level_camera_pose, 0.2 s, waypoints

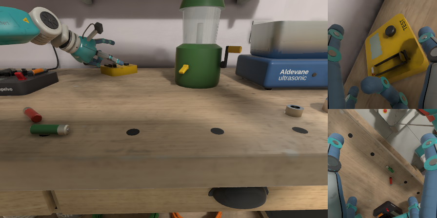R -23 -150 119, 0 100 0, -100 0 0, 126, tips 0 -73 123, 72 0 123, 0 72 123, -72 0 123. L -207 76 618, 46 48 75, 86 -1 -52, 122, tips 0 69 123, 72 0 123, 0 -67 123, 17 0 79. Head 0 23. Camera 1002, 0 39 92, 100 0 0
R494463280500600500400500500126t500500500i500500500m500500500r500500500 L448519405546548575586499448122t500500500i500500500m500500500r500500500 E500500

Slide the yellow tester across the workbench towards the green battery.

L450525406546548575585500448122t500499500i501500500m500499500 E505500
